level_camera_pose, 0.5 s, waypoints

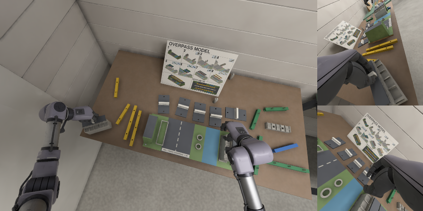R 329 728 134, 0 100 0, 0 0 100, 24, tips 15 27 124, 22 66 125, 5 66 125, -11 40 66, -27 38 59. L -383 817 224, 0 100 0, -95 0 -30, 6, tips 15 -36 124, 21 -57 126, 5 -57 125, -11 -40 63, -27 -38 57. Base. Head 0 69. Camera 935, 0 93 36, 100 0 0
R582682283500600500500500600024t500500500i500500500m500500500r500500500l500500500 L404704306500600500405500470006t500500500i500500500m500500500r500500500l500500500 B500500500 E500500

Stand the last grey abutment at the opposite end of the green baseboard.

Ri500501500m500501500r500500499 L404696306500600500405500470000t505464481i498521490m500517490r500499495l500500497 E499500
